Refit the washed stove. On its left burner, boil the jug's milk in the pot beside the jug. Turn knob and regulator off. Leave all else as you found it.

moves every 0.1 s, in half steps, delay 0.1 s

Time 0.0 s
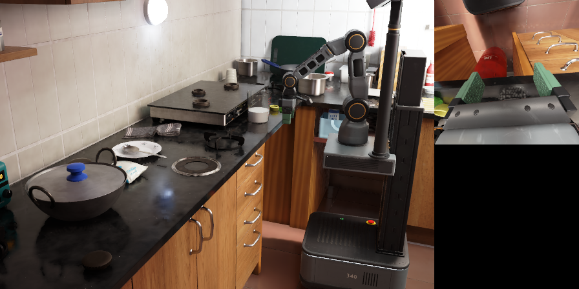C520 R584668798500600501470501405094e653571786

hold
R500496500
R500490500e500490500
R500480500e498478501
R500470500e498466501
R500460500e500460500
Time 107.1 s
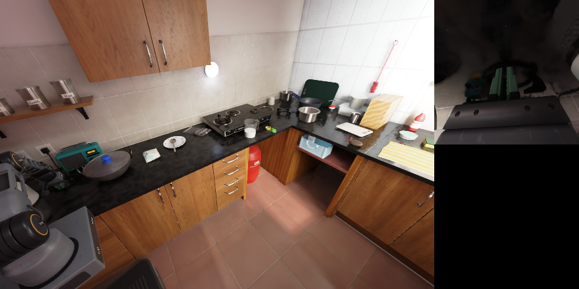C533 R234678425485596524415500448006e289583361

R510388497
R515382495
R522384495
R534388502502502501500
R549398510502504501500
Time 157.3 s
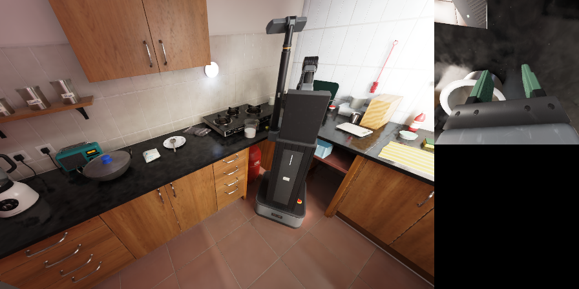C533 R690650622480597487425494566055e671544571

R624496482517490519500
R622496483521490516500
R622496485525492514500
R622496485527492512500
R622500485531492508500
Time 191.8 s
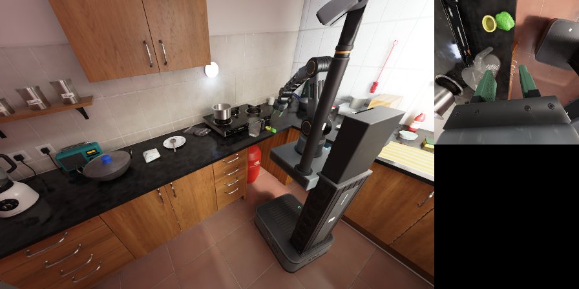C533 R620633549491597523567523429045e629535472

B458502469
B467501477
B478501485
R497502503 B490500493
B498500490
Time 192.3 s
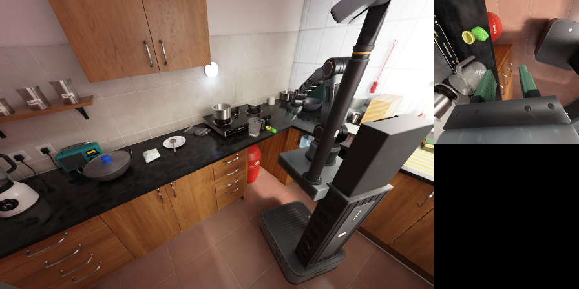C533 R637633533493597524560523423045e640535453

B501500476
B501500456
R503498500 B500500444
B500500442
B500500449
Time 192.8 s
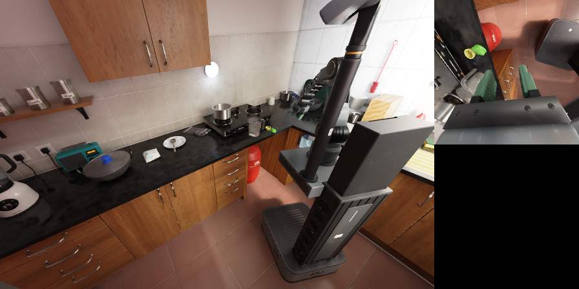C533 R653634533496597524549523416045e645535453

B500500465
B500500484
R498500499
hold
hold
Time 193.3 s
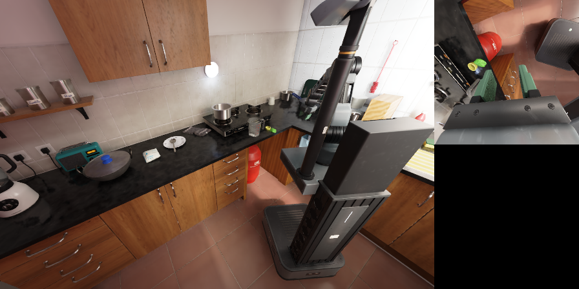C533 R664634532498597525541523412045e649535453

hold
hold
R500502500
R500508500e500508500
R500518500e500520500
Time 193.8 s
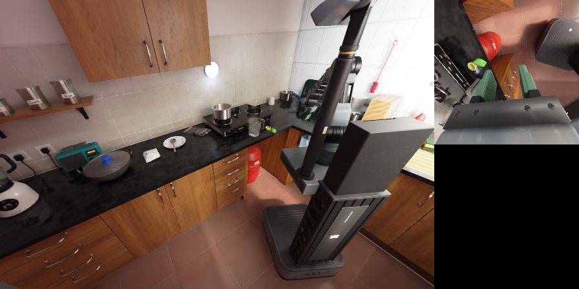C533 R663634532498597525542523412045e649535453

R500528500e500530500
R500536500e500536500
R500544500e501540503
R500550500e501542506
R502548501e501542506
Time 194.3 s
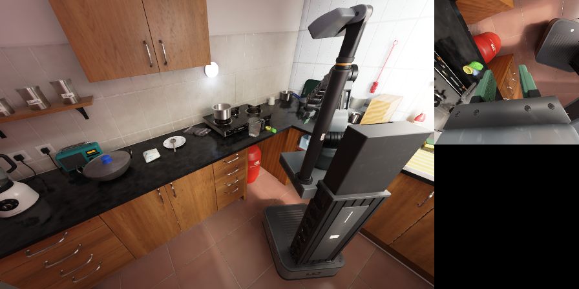C533 R663642532498597525542523412045e649543453

R502542501e502540501
R500536500e499538497
R500536500e499538497
R498540499e500540500
R500540500e500540500
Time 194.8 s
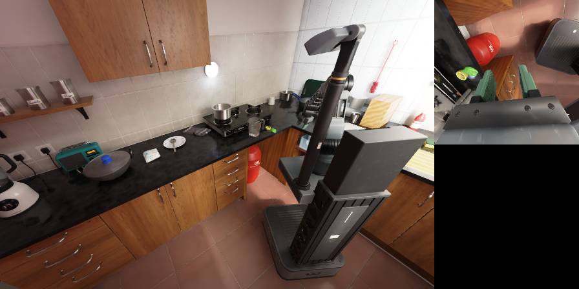C533 R664656532498597525542523412045e649555454

R500540500e500540500
R500540500e500540500
R500536500e499538497
R500538500e500540500
R500538500e500540500
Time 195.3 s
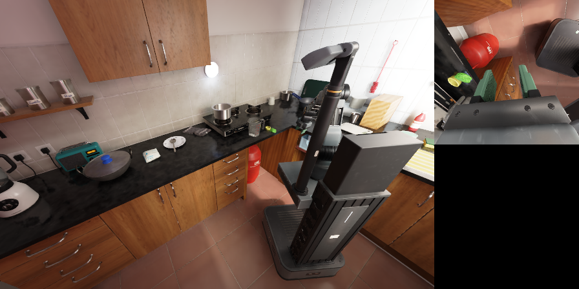C533 R663666532498597525542523412045e649565454

R500540500e500540500
R500540500e500540500
R500538500e500540500
R500540500e500540500
R500540500e500542500
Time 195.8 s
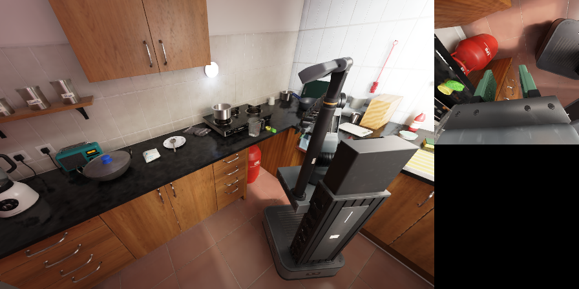C533 R663677532498597525542523412045e649576454

R500540500e500542500
R500540500e500540500
R500538500e500540500
R500532500e499538494
R500522500e498532492
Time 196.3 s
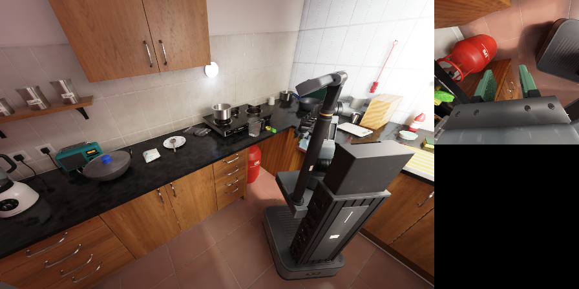C533 R663688532498597525542523412045e649588454

R500510500
hold
hold
hold
hold
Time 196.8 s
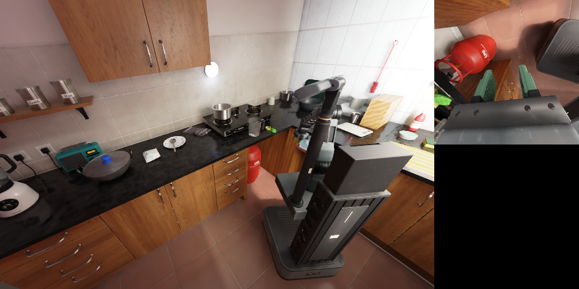C533 R663690532498597525542523412045e649592453

hold
R500506500e500506500
R500516500e500516500
R500526500e500526500
R500534500e500536500
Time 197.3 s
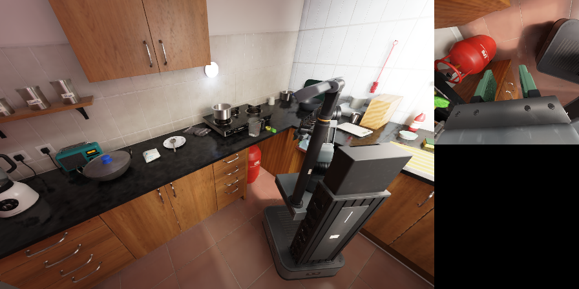C533 R663693532498597525542523412045e649593453

R500544500e502542501
R500550500e501544506
R500548500e501542506
R500542500e501540503
R500540500e500540500
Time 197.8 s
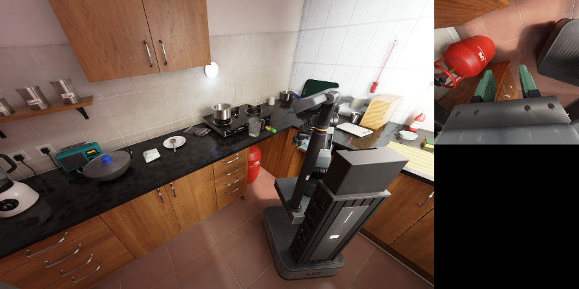C533 R663705532498597524542523412045e649604454

R500540500e500540500
R500542500e500540500
R500540500e500540500
R500540500e500540500
R502538501e500538500
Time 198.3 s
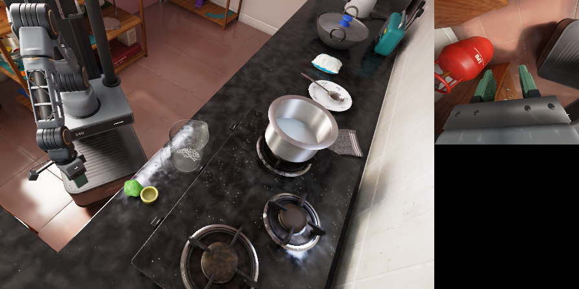C554 R406717356513597479423523560045e384616432

R499536498e500538500
R500536500e499538503
R500538500e501540502
R500542500e500540500
R500542500e500540500
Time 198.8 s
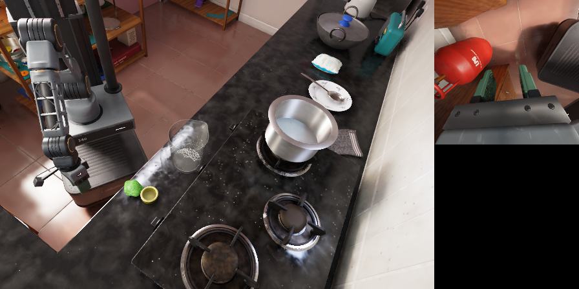C554 R406728356513597479423523560045e384627432

R500540500e500540500
R500538500e499540503
R500540500e500540500
R500540500e500540500
R500540500e500540500
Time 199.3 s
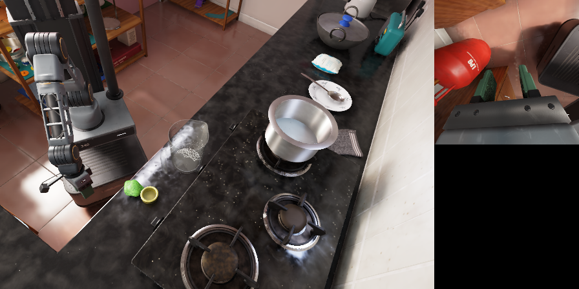C554 R406739356513597479423523560045e384638432

R500538500e499540503
R500532500e499538505
R500524500e498532508
R500514500e499520503
hold
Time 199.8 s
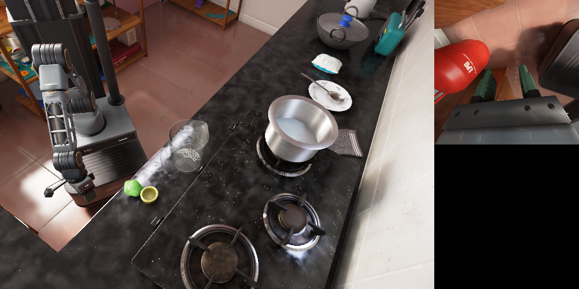C554 R406748356513597479423523560045e384649433

hold
hold
hold
hold
R497476506500500500474
